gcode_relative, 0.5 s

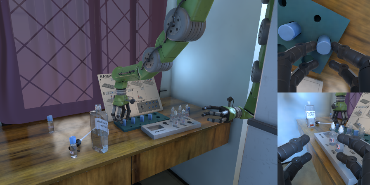R 296 -124 850, 35 94 0, 94 -35 0, 46, tips 18 -31 146, 18 31 146, -18 31 146, -18 -31 147. L 558 256 792, 0 0 -100, -44 90 0, 20, tips 19 18 147, 18 -18 147, -18 -16 146, -18 17 146. Base. Camera -347 646 1206, 85 -47 -25, -48 -88 1

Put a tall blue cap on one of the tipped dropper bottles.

T1 G91 G1 X0.0 Y0.0 Z0.0 A0.0 B0.0 C0.0 S45.5
T2 G91 G1 X-3.4 Y-5.9 Z34.8 A0.0 B0.1 C2.9 S2.3
T2 M100 (thumb) 0.0 -5.8 -1.0
T2 M100 (index) 0.0 7.5 -2.7
T2 M100 (middle) 0.0 6.7 -2.0
T2 M100 (ring) 0.0 -6.3 -1.6
